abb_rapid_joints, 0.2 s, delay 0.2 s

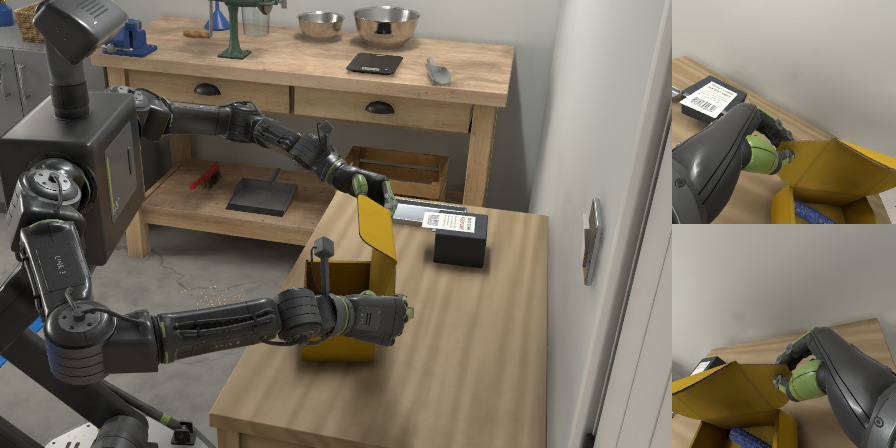R joints 66 63 -68 88 112 -24 39, 612 -245 160, 21 88 -43, 97 -23 -1, 0, tips 16 38 124, 24 52 125, 7 51 125, -10 40 62, -21 40 56. L joints 65 46 -70 105 33 -35 118, 596 66 163, 29 -86 -43, -95 -32 0, 0, tips 15 -39 124, 25 -54 126, 6 -53 124, -10 -40 61, -21 -40 55. Torso joints 341. Base. Camera 552 -1324 871, -3 88 -47, 100 5 3
T_ROB_R: MoveAbsJ [65.8,63.2,-68.4,88.2,112.4,-24.0,38.8], vmax, fine, tool0;
T_ROB_R: g_MoveTo 0.0;
T_ROB_R: Set_thumb [15.6,37.9,123.7];
T_ROB_R: Set_index [23.8,52.4,125.3];
T_ROB_R: Set_middle [6.7,51.3,124.6];
T_ROB_R: Set_ring [-9.6,40.2,61.8];
T_ROB_R: Set_little [-20.9,40.1,56.4];
T_ROB_L: MoveAbsJ [65.3,46.2,-69.6,105.3,33.1,-35.0,118.1], vmax, fine, tool0;
T_ROB_L: g_MoveTo 0.0;
T_ROB_L: Set_thumb [15.3,-39.5,124.4];
T_ROB_L: Set_index [25.0,-53.7,125.9];
T_ROB_L: Set_middle [5.6,-53.0,124.3];
T_ROB_L: Set_ring [-9.8,-40.0,60.7];
T_ROB_L: Set_little [-21.1,-39.9,55.0];
Set_torso [341.2];
Set_base [0.0,0.0,0.0];

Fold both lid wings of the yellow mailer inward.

T_ROB_R: MoveAbsJ [71.6,68.1,-78.7,99.9,67.3,-16.2,90.4], vmax, fine, tool0;
T_ROB_R: Set_thumb [16.6,50.5,119.8];
T_ROB_R: Set_index [22.1,45.3,122.4];
T_ROB_R: Set_middle [6.1,45.9,122.3];
T_ROB_R: Set_ring [-9.6,40.2,57.5];
T_ROB_R: Set_little [-21.0,40.5,54.0];
T_ROB_L: MoveAbsJ [60.5,43.3,-65.5,112.8,17.7,-51.2,131.2], vmax, fine, tool0;
T_ROB_L: Set_thumb [16.2,-53.7,119.3];
T_ROB_L: Set_index [22.2,-44.2,122.1];
T_ROB_L: Set_middle [5.5,-48.8,122.0];
T_ROB_L: Set_ring [-9.8,-41.0,57.3];
T_ROB_L: Set_little [-21.2,-40.9,52.6];
Set_base [-0.1,0.1,0.0];
